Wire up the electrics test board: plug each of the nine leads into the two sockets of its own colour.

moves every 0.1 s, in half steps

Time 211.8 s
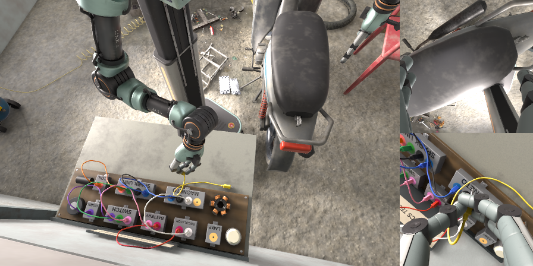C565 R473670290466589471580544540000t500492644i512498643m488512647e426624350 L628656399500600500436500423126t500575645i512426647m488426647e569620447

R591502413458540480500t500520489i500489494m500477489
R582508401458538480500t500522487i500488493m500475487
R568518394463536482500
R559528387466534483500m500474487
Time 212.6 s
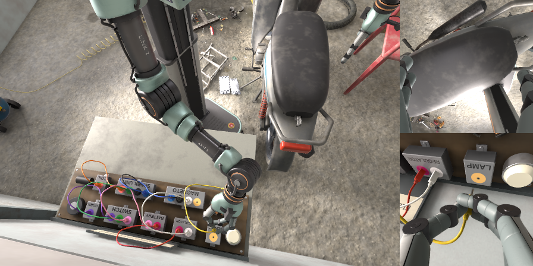C565 R499681248464577447593529479000t500493643i512497642m488512647e462625333 L628656399500600500436500423126t500575645i512426647m488426647e569620447

R491544461494508496500
R488532479
R491518493497500499500t500519489i500490494m500475487
Rt500513493i500494497m500479490
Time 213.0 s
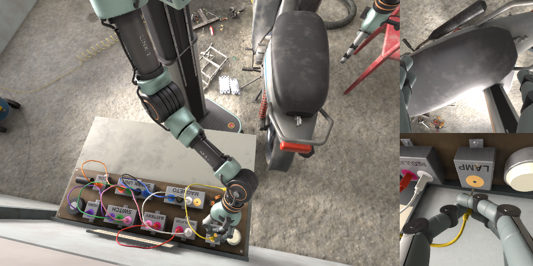C565 R497689242464576446593527475000t500493643i512497642m488512647e465623329 L628656399500600500436500423126t500575645i512426647m488426647e569620447

Rt500507497i500499499m500484493
R498498501i500499500m500485494
hold
hold
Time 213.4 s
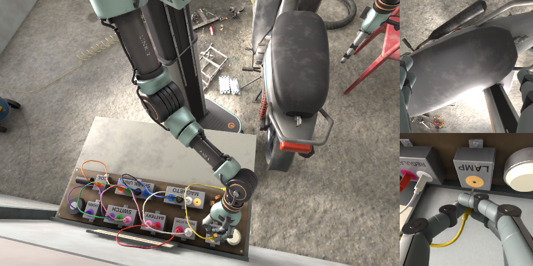C565 R497689242464576446593527475000t500492644i512498643m488512647e465623329 L628656399500600500436500423126t500575645i512426647m488426647e569620447

R496502501
R496506501
R498510501
R498510501
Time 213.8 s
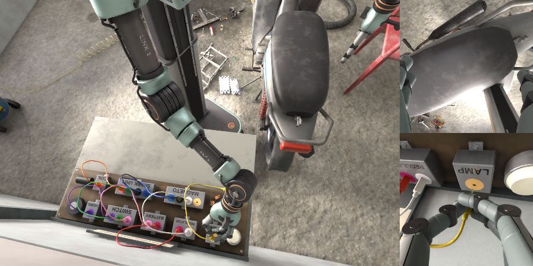C565 R497691242464576446593527475000t500492644i512498643m488512647e465623329 L628656399500600500436500423126t500575645i512426647m488426647e569620447

R498508501
R498506501
R499508503
R499508503
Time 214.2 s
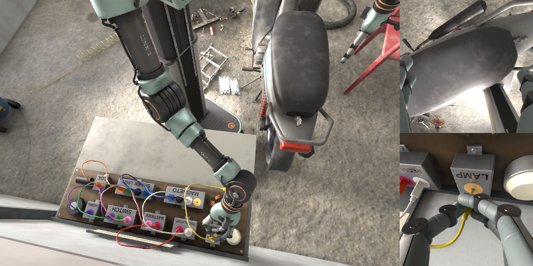C565 R497693242464576446593527475000t500492644i512498643m488512647e466623328 L628656399500600500436500423126t500575645i512426647m488426647e569620447

R498510501t500509496m500485493
R498510501t500508497m500485494
R496510501
R496510501t500509496
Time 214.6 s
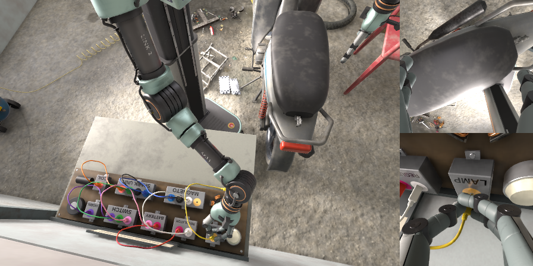C565 R497694242464576445593526475000t500491645i512498643m488511646e467623328 L628656399500600500436500423126t500575645i512426647m488426647e569620447

R494512500t500512494i500496497m500483492
R494514500t500515492i500494496m500481491
R494516500t500518491i500492495m500479490
R492516501t500520489i500490494m500476488
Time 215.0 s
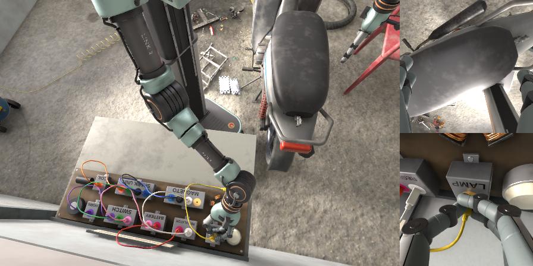C565 R497696242464575445593526475000t500492644i512497642m488511646e468623328 L628656399500600500436500423126t500575645i512426647m488426647e569620447

Rt500522487i500488493m500474486
hold
hold
R494506500t500514493i500493496m500482492
R497500499t500503499i500499500m500496499
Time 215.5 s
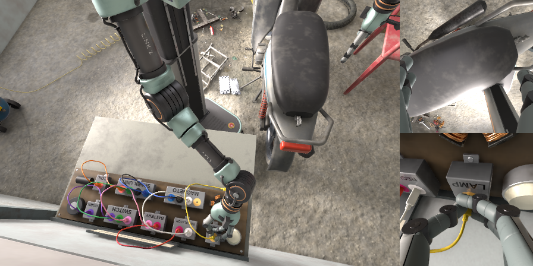C565 R498696242464575445593526475000t500493643i512496642m488512646e468623328 L628656399500600500436500423126t500575645i512426647m488426647e569620447

R497498499t500499500i500501500m500501500
Rt500498500i500503500m500502500
R498496501t500497500i500504500m500503500
R500490506t500495500i500508501m500505500
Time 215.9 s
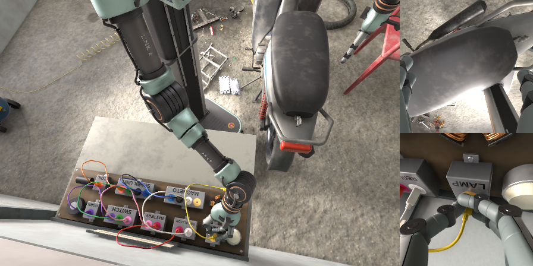C565 R498695242464576446593527475000t500490644i512498642m488514647e468623328 L628656399500600500436500423126t500575645i512426647m488426647e569620447

R508478514t500488501i500518503m500513500
R514468525501502497500t500489501i500520504m500510500
R521456537504508488500t500491501i500517503m500505500
R523452547507516474500
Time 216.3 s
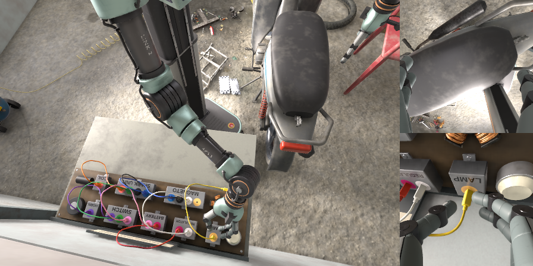C565 R501689246465578447593524473025t500478645i512517646m488524647e466624331 L628656399500600500436500423126t500575645i512426647m488426647e569620447

R521452558511526457500i500505501
R517458566517536444500
R517468577522540440500i500502500
R513478583523540439500
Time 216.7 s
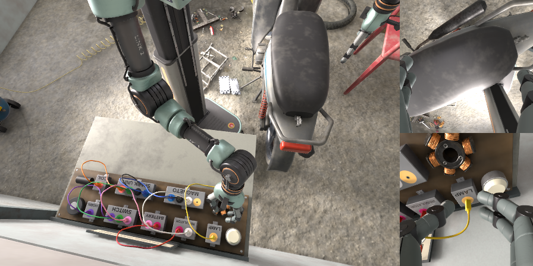C565 R506681260486591462588494453029t500476645i512522647m488524647e454626335 L628656399500600500436500423126t500575645i512426647m488426647e569620447

R509492589526542440500i500501500
R506502588529544442500
R502520577532542445500
R499540563535542446500
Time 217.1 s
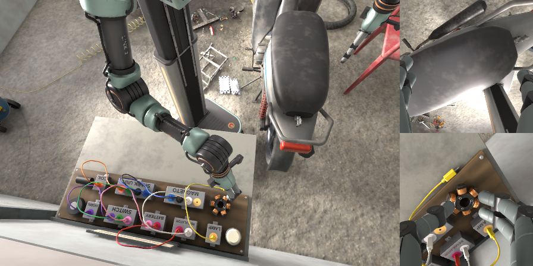C565 R509682278517596479563473427030t500476645i512523646m488523647e435625338 L628656399500600500436500423126t500575645i512426647m488426647e569620447

R496558540537542447500
R494562517537540451500
R493556505535534456500
R493546498527528466500
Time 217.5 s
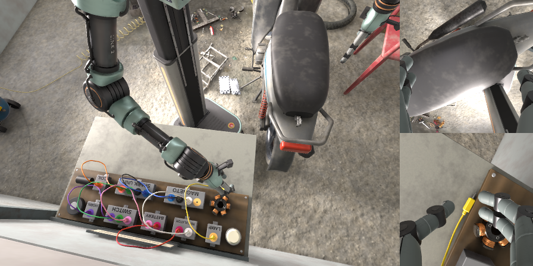C565 R509692284543590494534477409030t500476645i512523646m488523647e423620337 L628656399500600500436500423126t500575645i512426647m488426647e569620447

R495534498517518478500
R496526500508510488500
R498516501
hold
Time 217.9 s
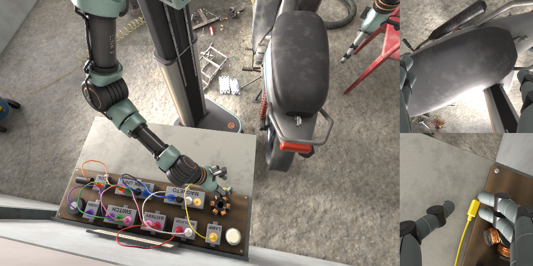C565 R509699284556583498520484403030t500476645i512523646m488523647e423620337 L628656399500600500436500423126t500575645i512426647m488426647e569620447

hold
hold
R499508503501504502500
R501518504499506503500
R502518506499506503500
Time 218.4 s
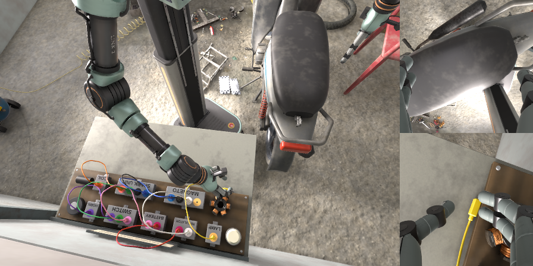C565 R509702284555584496518484403029t500476645i512523646m488522646e425621338 L628656399500600500436500423126t500575645i512426647m488426647e569620447

R500514504
R498512501
R497514499
R498512501
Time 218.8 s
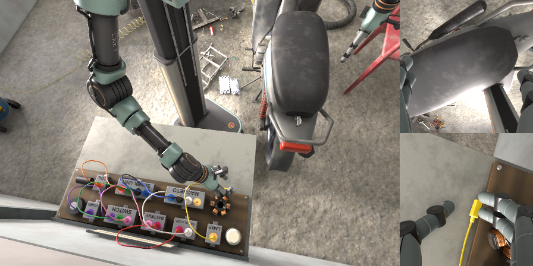C565 R509702284554584494517482403029t500476645i512523646m488523646e426622339 L628656399500600500436500423126t500575645i512426647m488426647e569620447

R498512505
R500512511
R500512517
R502512521m500499501
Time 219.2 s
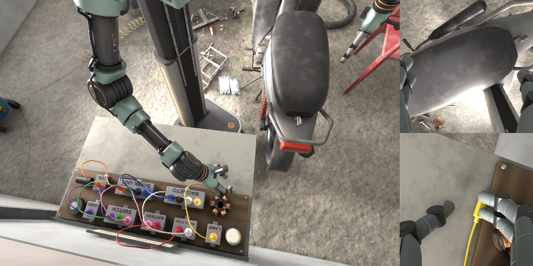C565 R509704286554584494516483403030t500476645i512523646m488524646e426622340 L628656399500600500436500423126t500575645i512426647m488426647e569620447

R504502520
R501502525
R501502523m500498500
R500498515m500497500
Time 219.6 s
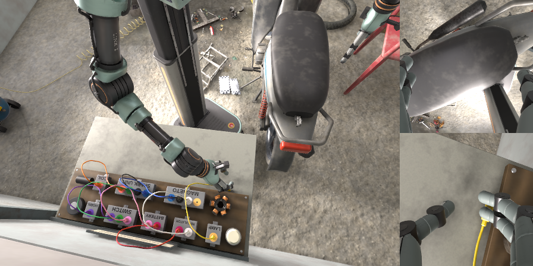C565 R510704290554584495517483403030t500476645i512523646m488524647e426623343 L628656399500600500436500423126t500575645i512426647m488426647e569620447

R499488503501498497500
R497486499497494493500
R495488498493492488500m500500499
R494488496487494477500
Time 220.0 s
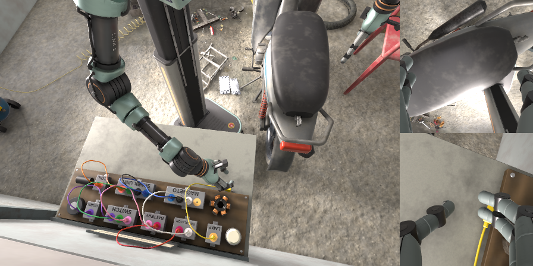C565 R510702290557582495519482403029t500476645i512523646m488522647e423622343 L628656399500600500436500423126t500575645i512426647m488426647e569620447

R493490492482498471500
R492498490480504471500m500501500
R493506492480510478500
R495510498486510486500
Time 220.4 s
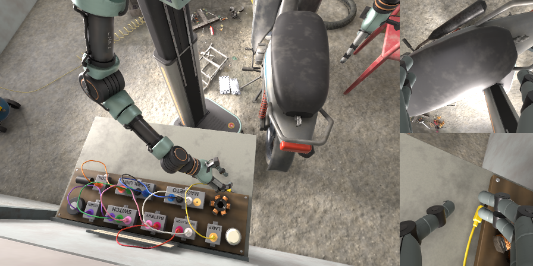C565 R509701288572568484512465407029t500476645i512523646m488523646e419620346 L627656399500600500436500423126t500575645i512426647m488426647e569620447

R498506501490508491500
R500502500
hold
hold
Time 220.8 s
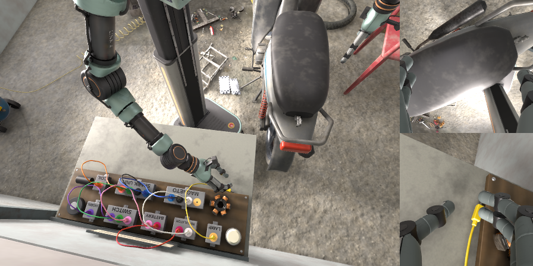C565 R509702287573564478507461408029t500476645i512523646m488523646e420621348 L628656399500600500436500423126t500575645i512426647m488426647e569620447

hold
R500500500499514496500t500504500i500495500m500496500
R503502497497530493500
R502504495495540493500m500496500
